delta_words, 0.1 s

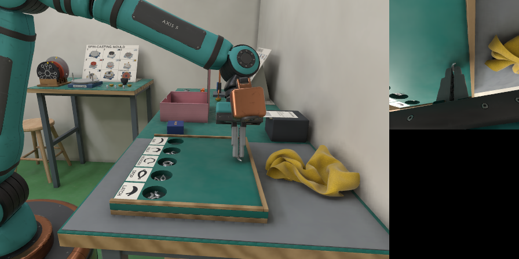R 107 257 591, -3 88 -47, 100 0 -6, 3. Camera 303, 0 32 95, 100 -1 0

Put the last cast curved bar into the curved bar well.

R left 4 up 15 away 3 tipaway 0 open 2
